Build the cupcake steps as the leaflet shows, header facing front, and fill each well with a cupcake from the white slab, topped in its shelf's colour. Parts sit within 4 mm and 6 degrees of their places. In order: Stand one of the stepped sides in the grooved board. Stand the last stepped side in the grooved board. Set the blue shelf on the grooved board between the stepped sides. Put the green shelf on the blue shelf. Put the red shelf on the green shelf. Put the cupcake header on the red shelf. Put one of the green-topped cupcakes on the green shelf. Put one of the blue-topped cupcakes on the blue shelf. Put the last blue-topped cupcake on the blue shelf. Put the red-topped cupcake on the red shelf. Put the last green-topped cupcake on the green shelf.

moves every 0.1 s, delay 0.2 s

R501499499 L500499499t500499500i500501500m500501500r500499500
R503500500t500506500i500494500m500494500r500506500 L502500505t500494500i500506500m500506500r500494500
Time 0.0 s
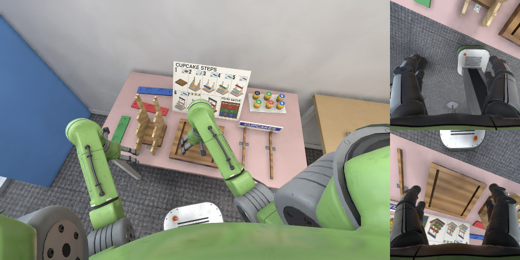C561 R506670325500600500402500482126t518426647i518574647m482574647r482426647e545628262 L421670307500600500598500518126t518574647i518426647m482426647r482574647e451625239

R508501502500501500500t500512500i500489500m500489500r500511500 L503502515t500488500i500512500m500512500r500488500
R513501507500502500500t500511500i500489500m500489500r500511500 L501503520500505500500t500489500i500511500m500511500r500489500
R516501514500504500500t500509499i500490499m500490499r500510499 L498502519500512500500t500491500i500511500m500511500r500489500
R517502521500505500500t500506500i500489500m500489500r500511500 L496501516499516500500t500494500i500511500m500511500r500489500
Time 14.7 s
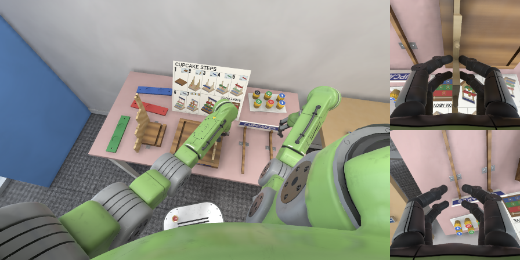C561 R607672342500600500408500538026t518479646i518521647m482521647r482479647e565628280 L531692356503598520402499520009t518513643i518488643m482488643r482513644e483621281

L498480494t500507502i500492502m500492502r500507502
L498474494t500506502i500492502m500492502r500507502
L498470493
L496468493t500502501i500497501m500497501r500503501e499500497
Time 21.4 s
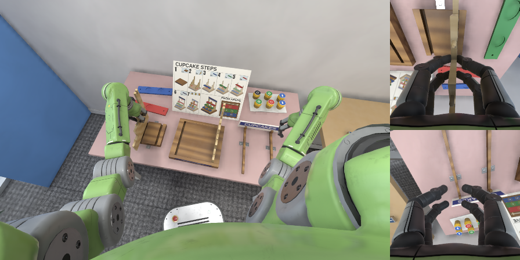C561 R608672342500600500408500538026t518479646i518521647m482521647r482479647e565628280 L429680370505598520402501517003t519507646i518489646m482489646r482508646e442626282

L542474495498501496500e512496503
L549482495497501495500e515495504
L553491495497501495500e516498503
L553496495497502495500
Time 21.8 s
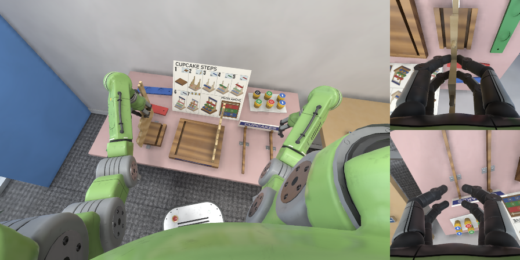C561 R608672342500600500408500538026t518479646i518521647m482521647r482479647e565628280 L446670369510598518402506519003t519507646i518489646m482489646r482508646e447625283

L553502495498502495500
L551508495498501495500
L544518494498501496500
L533526496498501496500
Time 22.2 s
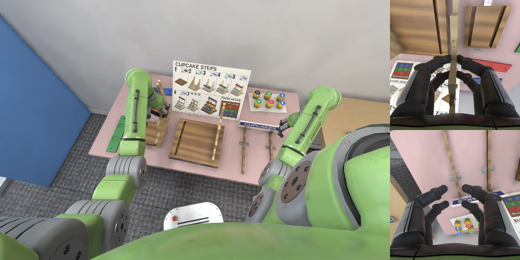C561 R608672342500600500408500538026t518479646i518521647m482521647r482479647e565628280 L466670368515598515403512520003t519507646i518489646m482489646r482508646e454625283

L518527497499501497500
L506522498500501498500
L501512499
hold
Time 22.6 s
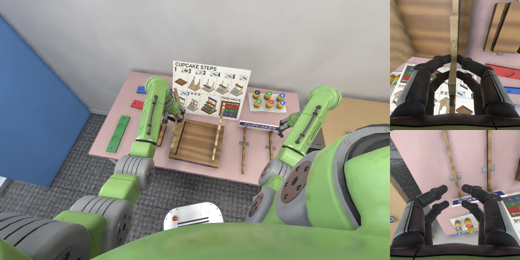C561 R608672342500600500408500538026t518479646i518521647m482521647r482479647e565628280 L479682367520597512404517521002t519507646i518489646m482489646r482508646e457627283

hold
L499499498
hold
hold
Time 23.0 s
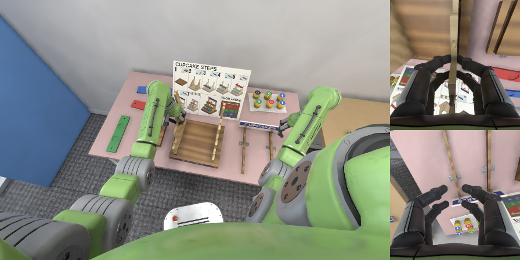C561 R608672342500600500408500538026t518479646i518521647m482521647r482479647e565628280 L479683367520597512404518521002t519507646i518489646m482489646r482508646e457627282

hold
L498503500
L498507500
L498506499
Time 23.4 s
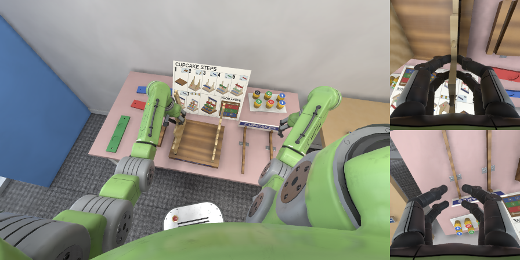C561 R608672342500600500408500538026t518479646i518521647m482521647r482479647e565628280 L479685367520597512404518522002t519507646i518489646m482489646r482508646e457627283

L498503499
L498501500
L497500500
L496500500
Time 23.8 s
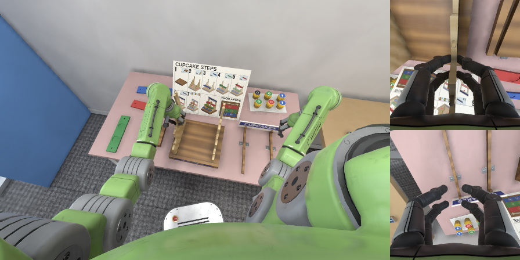C561 R608672342500600500408500538026t518479646i518521647m482521647r482479647e565628280 L478686367521597512404518522002t519507646i518489646m482489646r482508646e456627283

L497500500500500501500
L503500500501500505500
L510501499503500508500
L510502497503500507500
